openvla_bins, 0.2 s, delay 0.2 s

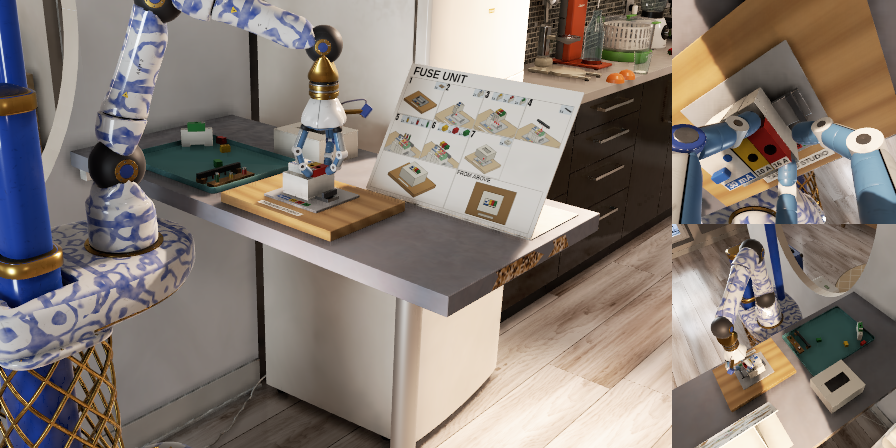R -25 -114 1694, -1 93 37, -24 35 -90, 37, tips 0 -31 147, 14 8 142, -26 19 147. Base. Camera 614, 1 -93 -37

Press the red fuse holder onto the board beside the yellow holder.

128 128 128 128 128 128 80 128 127 128 129 129 128 126 129 128 128 128 128
